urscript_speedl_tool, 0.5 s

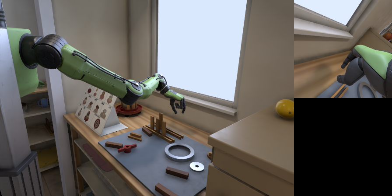R 186 392 1048, 17 98 -5, 92 -18 -34, 13, tips 15 27 124, 16 67 125, 7 44 74, -10 40 66. Camera 529, 0 28 96, 100 0 0

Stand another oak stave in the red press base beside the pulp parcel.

speedl(in_tool([0.005, -0.072, -0.023, -0.06, -0.24, -0.66]), a=5)
rq_move(220)
set_thumb([0.000, 0.000, 0.000])
set_index([0.000, 0.000, 0.000])
set_middle([0.000, 0.000, 0.000])
set_ring([0.000, 0.000, 0.000])
